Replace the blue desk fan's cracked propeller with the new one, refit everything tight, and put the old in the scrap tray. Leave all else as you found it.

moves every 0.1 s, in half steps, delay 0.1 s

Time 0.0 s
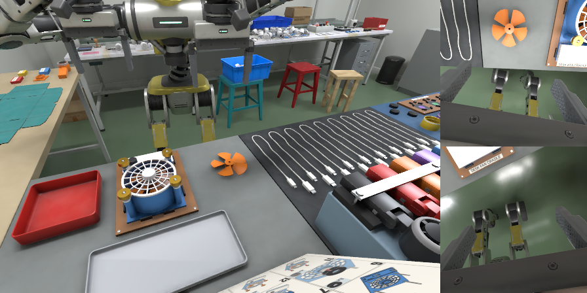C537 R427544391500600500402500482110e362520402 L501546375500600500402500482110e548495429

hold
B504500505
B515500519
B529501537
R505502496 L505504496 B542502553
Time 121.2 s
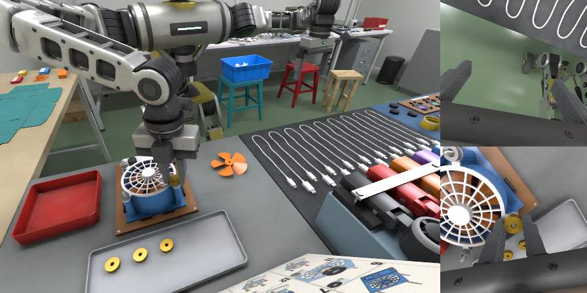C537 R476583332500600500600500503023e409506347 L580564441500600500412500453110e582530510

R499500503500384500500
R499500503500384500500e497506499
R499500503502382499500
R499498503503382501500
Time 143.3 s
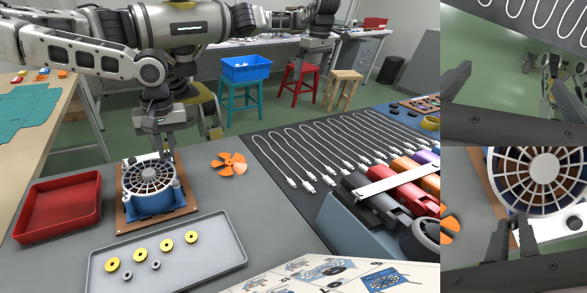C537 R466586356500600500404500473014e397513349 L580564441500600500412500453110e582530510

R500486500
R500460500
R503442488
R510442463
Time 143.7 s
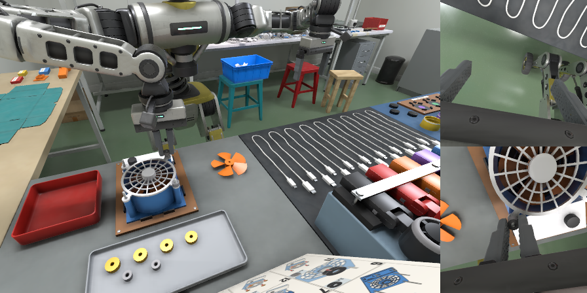C537 R466582356500600500404500473014e396511349 L580564441500600500412500453110e582530510

R520454432
R530474405501502502500e532488492
R534492390e541496488
R533502384e551504486
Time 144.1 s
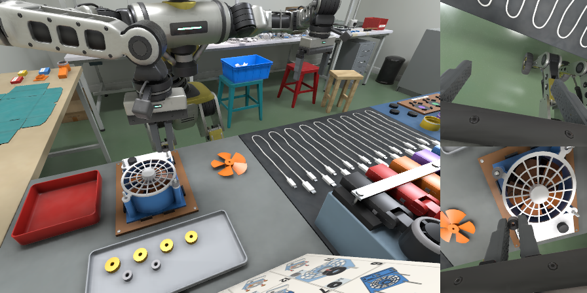C537 R470572343500600500404500474014e399508349 L580564441500600500412500453110e582530510

R531512385499500498500e553514485
R530526388499502498500e563520485
R531544394
R529564404
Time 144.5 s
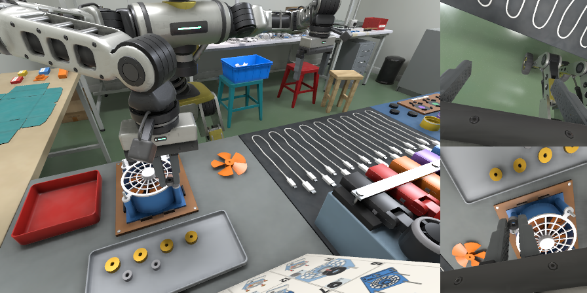C537 R477575319500600501403500474014e411510346 L580564441500600500412500453110e582530510

R523582424
R515596450
R507592473
R501572488497502499500
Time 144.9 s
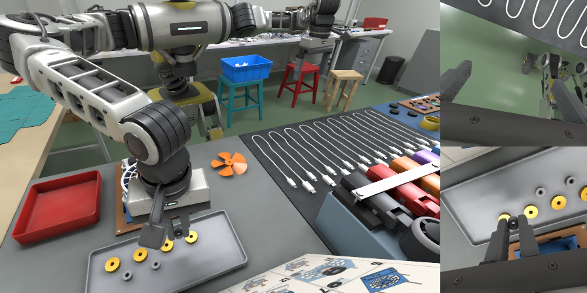C537 R482590302500600501403500475014e425521344 L580564441500600500412500453110e582530510

R499548498
R500530500
R500518500
hold
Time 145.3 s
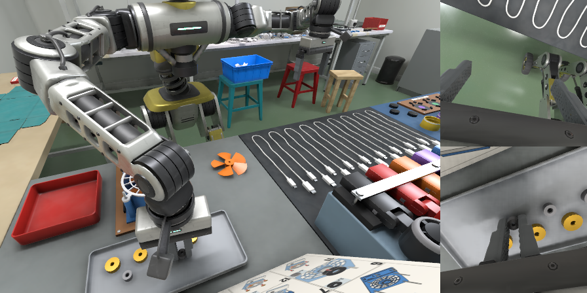C537 R482602301500600500403500476014e427527344 L580564441500600500412500453110e582530510

hold
hold
R501500502500500500522
hold
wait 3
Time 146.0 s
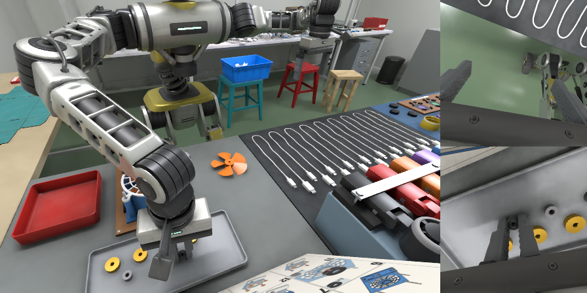C537 R482603301500600500403500476014e427527344 L580564441500600500412500453110e582530510

hold
hold
hold
R500486500
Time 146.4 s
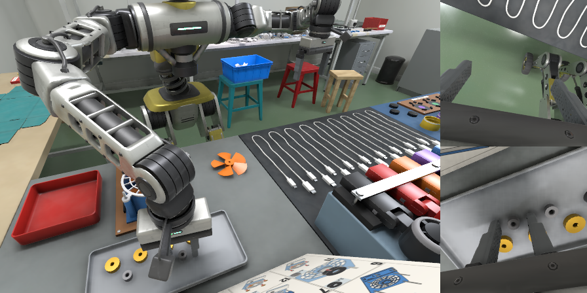C537 R482603301500600500403500476036e427527344 L580564441500600500412500453110e582530510

R500462500
R498432505
R497408517
R492404541
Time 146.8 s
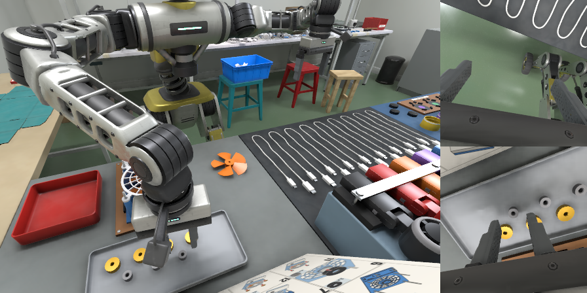C537 R482590303500600500403500476036e424521344 L580564441500600500412500453110e582530510

R487416567e450440505
R481442590e441450509
R476470603501500502500
R476498598
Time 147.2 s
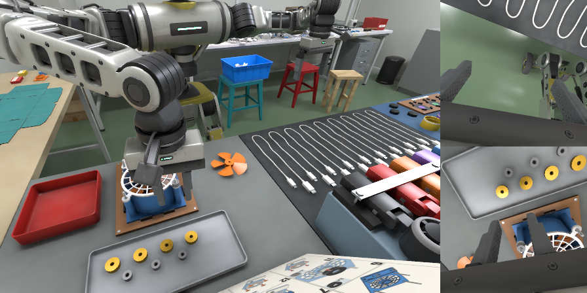C537 R479577317500600499403500475036e414512345 L580564441500600500412500453110e582530510

R483522578
R490540551
R496550521
R498542505
